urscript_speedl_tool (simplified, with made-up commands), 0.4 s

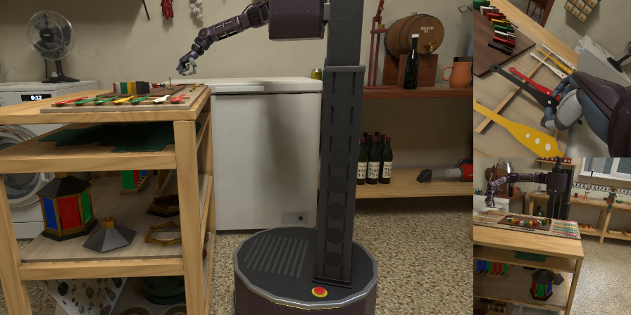R -233 53 1634, 0 99 -17, -100 0 -2, 12, tips 14 20 91, 15 54 92, 5 37 57, -8 34 52, -18 34 47. Base. Camera 944, -1 27 96, 100 2 0

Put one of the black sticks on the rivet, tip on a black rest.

speedl(in_tool([0.070, 0.018, -0.039, 0.02, 0.01, -0.09]), a=5)
rq_move(221)
set_thumb([0.000, 0.000, 0.000])
set_index([0.000, 0.000, 0.000])
set_middle([0.000, 0.000, 0.000])
set_ring([0.000, 0.000, 0.000])
set_little([0.000, 0.000, 0.000])
set_base([0.000, 0.000, 0.000])
